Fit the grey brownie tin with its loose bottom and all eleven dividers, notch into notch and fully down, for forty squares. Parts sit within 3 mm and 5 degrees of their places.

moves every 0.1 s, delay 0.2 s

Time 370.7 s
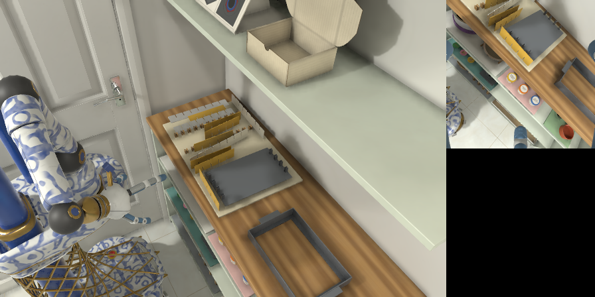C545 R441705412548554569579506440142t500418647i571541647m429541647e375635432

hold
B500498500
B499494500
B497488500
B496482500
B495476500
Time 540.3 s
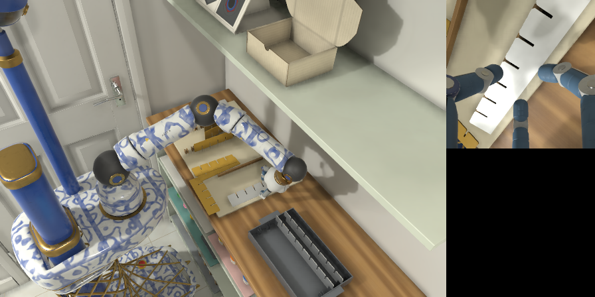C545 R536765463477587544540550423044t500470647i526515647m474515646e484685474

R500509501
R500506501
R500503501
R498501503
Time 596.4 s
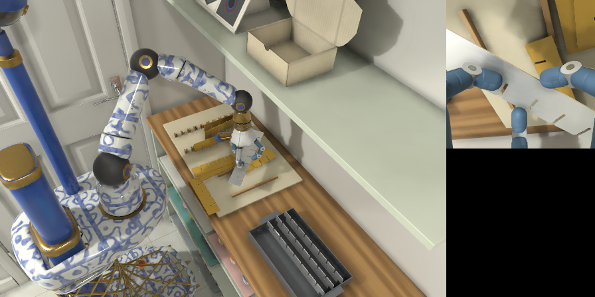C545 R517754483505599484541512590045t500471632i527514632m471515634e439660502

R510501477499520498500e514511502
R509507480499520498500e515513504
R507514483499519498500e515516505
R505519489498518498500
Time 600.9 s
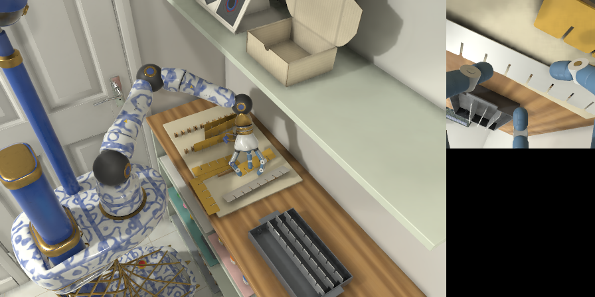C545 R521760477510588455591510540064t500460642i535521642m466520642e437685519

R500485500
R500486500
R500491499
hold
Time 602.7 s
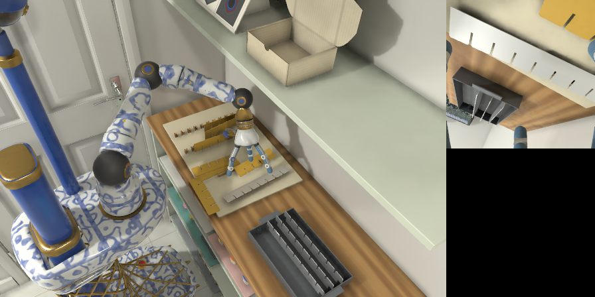C545 R521754477510588455591510540142t500417647i571541647m429541647e436682518

R501500499502495503500t500513500i490494500m510494500
R502500498503492506500t500511499i491495499m509495499
R503501498504489507500t500508499i491495499m509495499
R504501497506486509500t500505500i491495500m509495500
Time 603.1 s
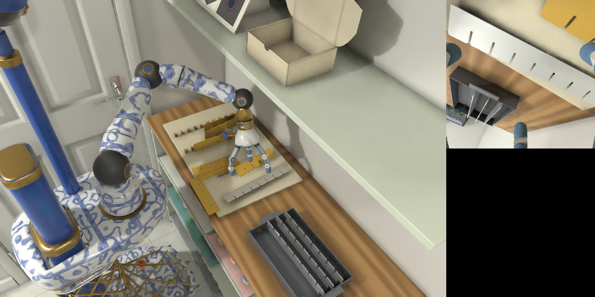C545 R521754476510590457589512545127t500429647i562536647m438536647e436680517

R504501496508482511500t500505500i489494500m510494500e516482483
R504501495510479512500t500505500i489494500m510494500
R504502496511477511500t500507500i490494500m510494500
R505501496511476511500t500508500i490494500m510494500
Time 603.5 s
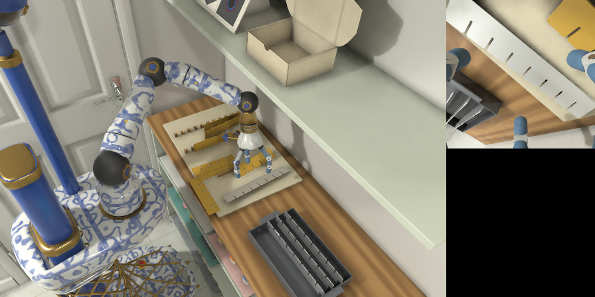C545 R523755475505594467574519565105t500437646i551529647m449529647e442674512

R505501496511475510500t500509500i490494500m510494500
R505501496512475509500t500509500i490494500m510494500
R504502495513475508500t500509500i490494500m510494500e519488473
R504502495513475507500t500509500i490494500m511494500e519491474
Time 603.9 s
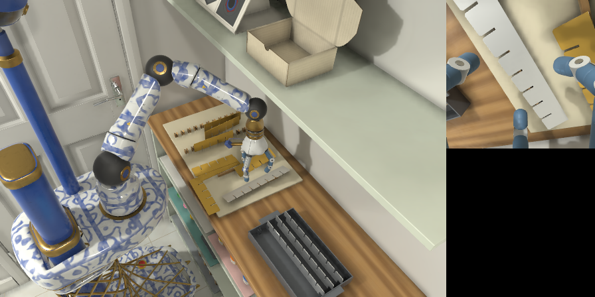C545 R524756475499598481548517586083t500445646i540523647m459523647e450665501

R505502496513475505500t500512500i494497500m506497500e519493474
R505501496514474504500t500512500i495498500m505497500e519494473
R504502495515474504500t500512500i497498500m503498500e519496473
R505502495515475502500t500502500i495497499m505497499e519498474
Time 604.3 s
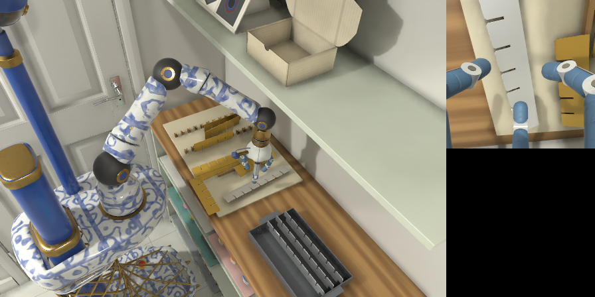C545 R526757473492600501509500600056t500459646i529517647m471517647e458661490

R505502495515476501500t500511497i482489493m518490493
R504502496514477500500t500504500i499500500m501500500
R504502496513479500500t500509498i492495497m508495497
R504502497512483499500t500499502i509505503m492505503
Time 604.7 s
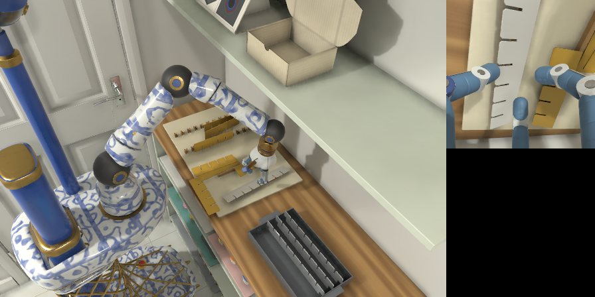C545 R528758472485597518474479594032t500470645i518510644m481511644e465660479

R503502497510487499500t500498501
R502501497507490499500
R501501498505493499500i503502501
hold
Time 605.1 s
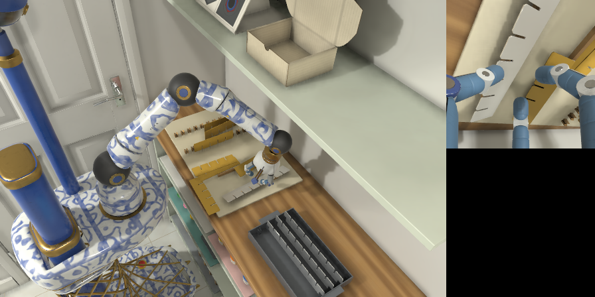C545 R529759471480594529453465581040t500471646i524514646m476514646e471662471

R500500500m499500500
hold
hold
hold
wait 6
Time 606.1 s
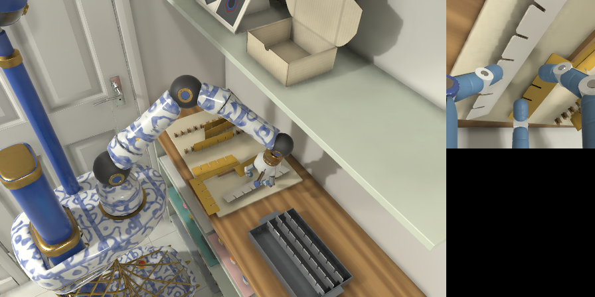C545 R529759471480593531450463578044t500470646i526515646m474515646e472662469

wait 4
R499510501
R498520501
R498522501
R499516500e505508504
R499511500
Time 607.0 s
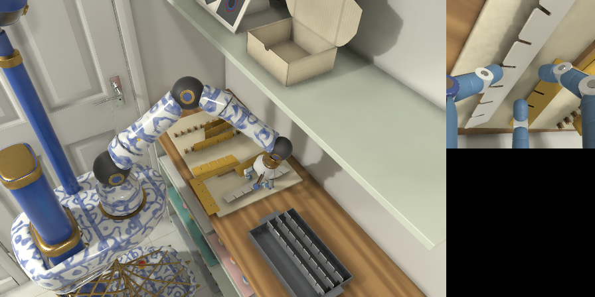C545 R529764471479593531449462578044t500470646i526515646m474515646e474664470

R499508502
R498505503
R497502504i499500500m501500500
R497499504499501499500t500504499i495497498m505497498
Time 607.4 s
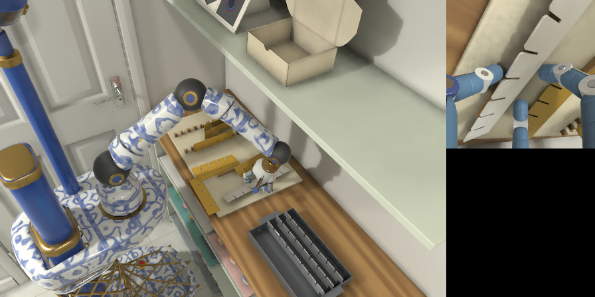C545 R528769472479593531450462578044t500470646i526515646m474515646e475666471

R498497504498501499500t500502500i498499500m502499500
R498497504496500498500t500503499i497498499m503498499
R498497504495500496500t500507498i492495497m508495497
R497497505493500495500t500512496i485491494m515491494
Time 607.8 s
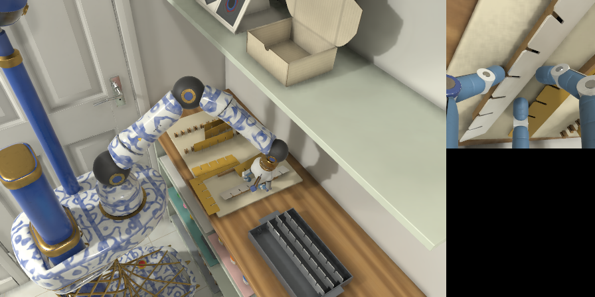C545 R527768473481594530450465579038t500472646i523513646m477513646e474665472

R496497505492500495500t500502501i499499501m501499501
R497497504492500495500t500499502i503502503m497502503
R497497504492500495500t500498501i503502502m497502502
R497497503492500495500t500505499i494497498m506497498
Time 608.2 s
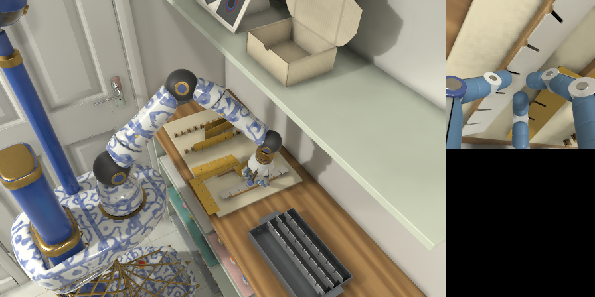C545 R526767475487597520448476582021t500480645i515509644m485509644e469662476

R497497504492500495500t500503501i498499501m502499501
R498497503492500496500
R499496503493500496500t500502501i500500502m500500502
R499498502494500496500t500501500i500500501m500500501e488499513
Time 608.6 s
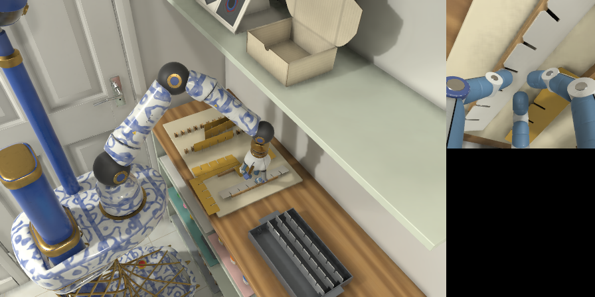C545 R526766476494599509446489584019t500481646i515509645m485509645e463659481

R498499501494500496500t500505498i494496497m506496497
R499500501t500501500i499499500m501499500
Rt500503499i496498498m504498498
Rt500507497i490495495m510495495
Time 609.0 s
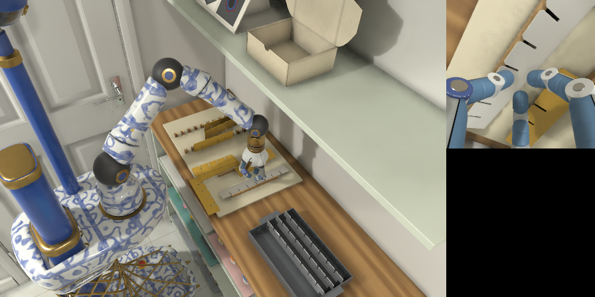C545 R525766476500600500446500584014t500484645i513507645m487507645e458658486

Rt500500501i500500501m500500501
Rt500501502i500500503m500500503
Rt500500503m498501504
Rt500503500i498499501m502499501
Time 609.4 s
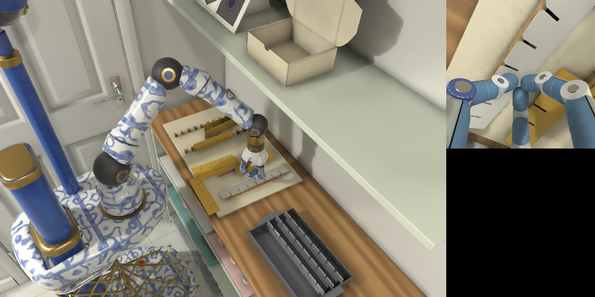C545 R525766476500600500446500584006t500487645i509505644m491505644e458659487

Rt500505500i496497500m504497500
Rt500505500i495497500m505497500
Rt500505500i495497500m505497500
Ri497499499m503499499
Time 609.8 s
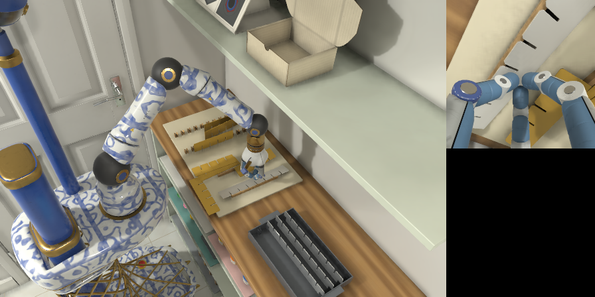C545 R525766476500600500446500584003t500490647i508505647m492505647e458659487

Rt500505498i494496497m506496497
Ri493496496m507496496
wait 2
R499499501497501498500t500502498i496498497m504498497
R498498503494501497500t500492499i506503499m494503499
R497498505490502495500t500483500i516509500m484509500
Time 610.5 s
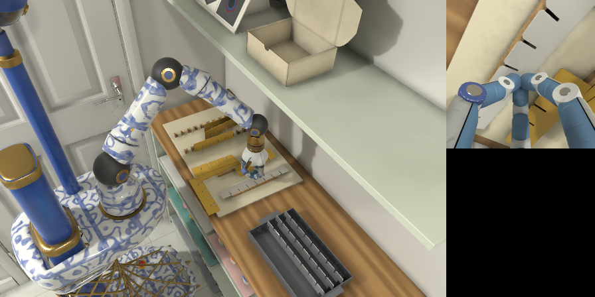C545 R525766476500600500446500584000t500492647i506504647m494504647e458659487

R497498507487503493500t500482500i519511500m481511500
R496498508483504490500t500485500
R495498508481504489500
R496498508482503489500e468525540
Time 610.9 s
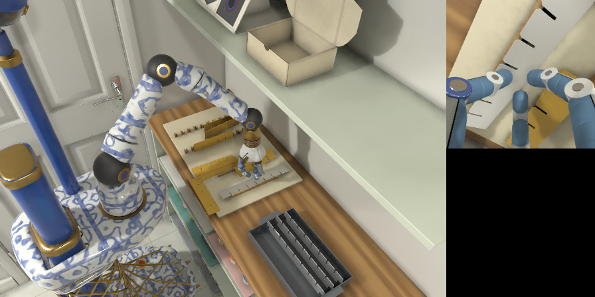C545 R525765478507599487449514585026t500478647i518510647m482510647e452660494

R497498507484503491500
R497498505488502493500
R498498503492501495500
R499499501496501497500
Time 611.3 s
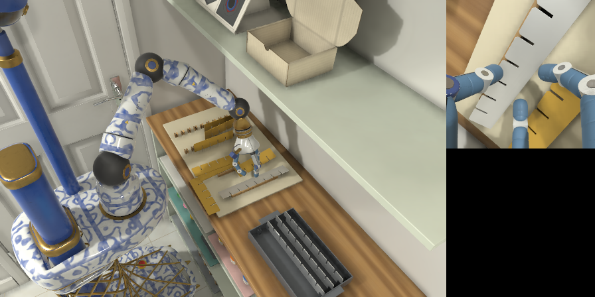C545 R523764480519591463457542580044t500470647i526515647m474515647e439668509

hold
hold
R500500500
hold
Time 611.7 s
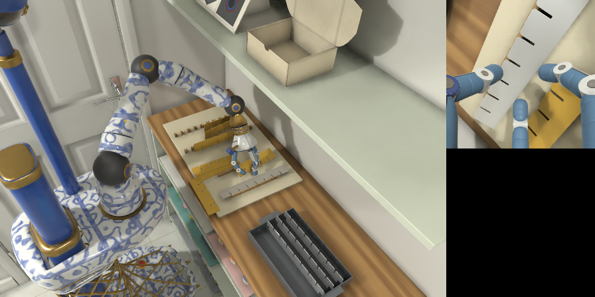C545 R523763481523587456460550577044t500470647i526515647m474515647e435672513

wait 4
R501505500
R501510499
R501513498
R500512498
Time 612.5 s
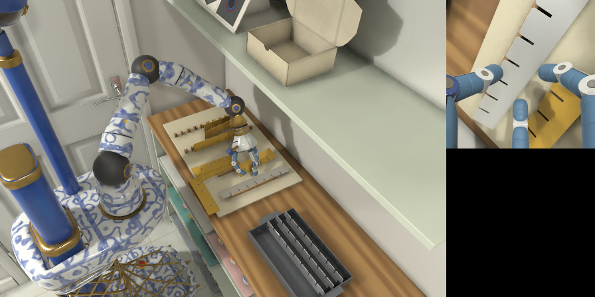C545 R523764481523587456460550577044t500470647i526515647m474515647e436672513

R500511498
R501509499
R501506499
R501502499
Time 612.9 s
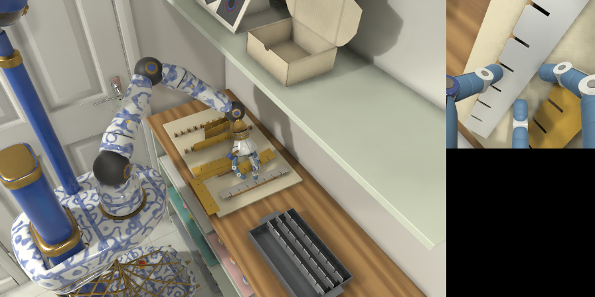C545 R523769480523587456460550577044t500470647i526515647m474515647e438675514

R502501497
R503501494
R504501493
R504501493
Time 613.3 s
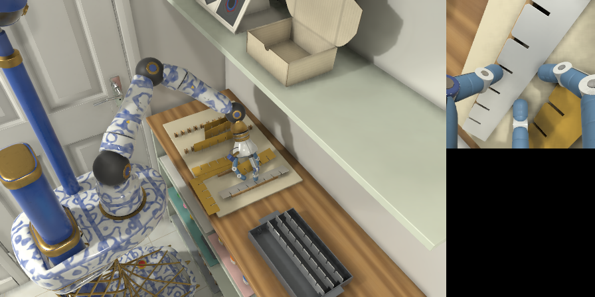C545 R524770479523587456460550577043t500470647i526514646m474515647e439675514

R504501493i501501501
R504501492
R504501492
R503501493i502500501
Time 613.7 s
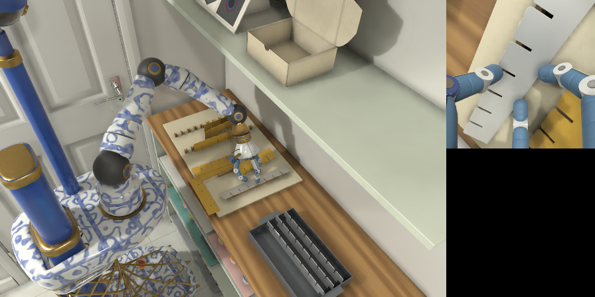C545 R525770477523587456460550577043t500470647i525515646m474515647e440675513

R502500496
R500497499i503500502
R500492501e495500502
R499486501
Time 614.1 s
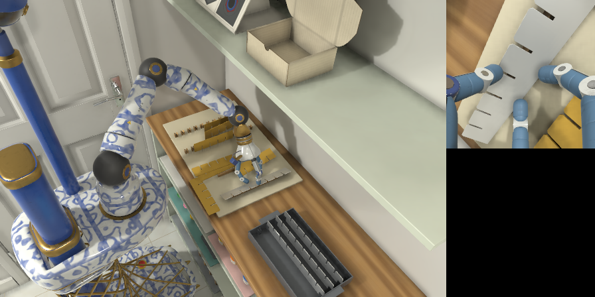C545 R526770475523587456460549577043t500470647i525516646m474515647e442674512

R499482501i499499499
R500482500
R500488500
hold
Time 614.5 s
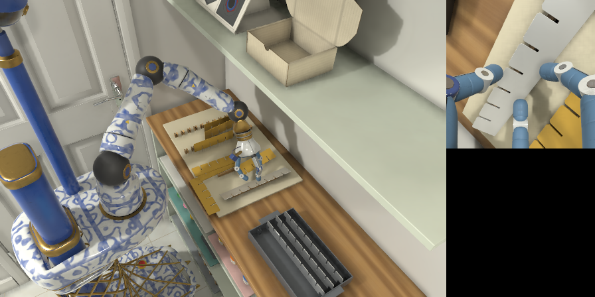C545 R526764475523587456460550577044t500470647i527515647m474515647e439672512

hold
hold
R501500499502500501500
R501499498505500503500
R502498496509500505500
